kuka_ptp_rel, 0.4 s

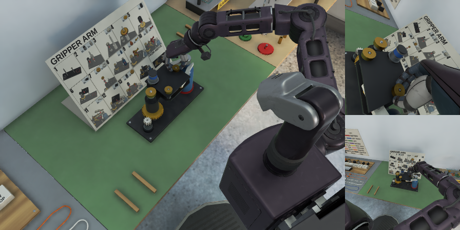R joints 103 37 -110 95 102 -40 -5, 542 -49 175, 0 -1 -100, 53 85 0, 19, tips 10 23 104, 20 55 106, 5 55 105, -8 34 54, -18 33 49. Torso joints 605. Base. Camera -76 314 1022, 46 -26 -85, -49 -87 0

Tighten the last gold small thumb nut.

PTP_REL {A1 4.03, A2 -3.41, A3 -3.91, A4 10.07, A5 -33.21, A6 -10.54, A7 62.95}
GRIP(2.5)
SET_thumb({thumb_x 2.8, thumb_y -1.3, thumb_z 0.7})
SET_index({index_x -0.1, index_y 0.3, index_z 0.1})
SET_middle({middle_x 0.0, middle_y -1.4, middle_z -0.5})
SET_ring({ring_x 0.1, ring_y -0.1, ring_z -2.1})
SET_little({little_x 1.0, little_y 0.0, little_z -2.1})
